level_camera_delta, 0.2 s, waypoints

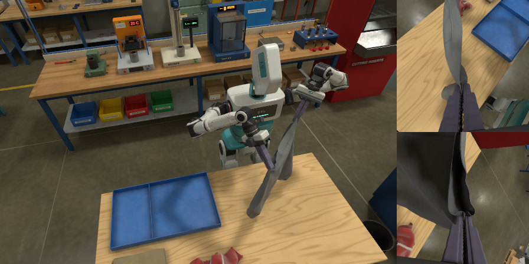R 280 882 660, 44 74 -52, 50 -68 -54, 3. L 456 841 915, -33 90 -29, -85 -15 50, 4. Base. Camera 1386, -3 70 71, 100 4 0

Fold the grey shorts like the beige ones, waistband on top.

R485477498500502497502 L486492507501498503501
